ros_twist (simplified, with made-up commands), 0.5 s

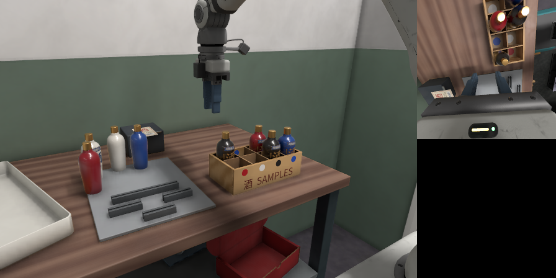R 635 30 189, 0 0 -100, -100 10 0, 40. Base. Camera -11 407 363, 82 -46 -33, -49 -87 0

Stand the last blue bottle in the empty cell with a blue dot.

twist: {linear: {x: 0.121, y: 0.188, z: 0.013}, angular: {x: 0.00, y: 0.00, z: 1.66}}
gripper: {position: 0.040}
cmd_vel: {linear: {x: 0.000, y: 0.000}, angular: {z: 0.000}}
